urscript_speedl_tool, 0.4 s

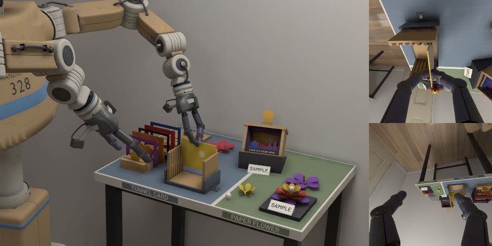R -110 541 1306, 54 77 34, -62 9 78, 102, tips 0 -60 146, 0 59 147. L 57 681 1736, 30 90 -32, 52 13 84, 0, tips 0 7 145, 0 -6 146. Base. Camera 807, 1 34 94, 100 -3 0

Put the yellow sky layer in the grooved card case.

speedl(in_tool([0.000, 0.000, 0.000, 0.00, 0.00, 0.00]), a=5) # right
rq_move(48) # right
set_thumb([0.000, 0.000, 0.000]) # right
set_index([0.000, 0.000, 0.000]) # right
speedl(in_tool([0.010, 0.003, 0.022, 0.00, 0.00, 0.00]), a=5) # left
rq_move(255) # left
set_thumb([0.000, 0.000, 0.000]) # left
set_index([0.000, 0.000, 0.000]) # left
set_base([0.000, 0.000, 0.000])
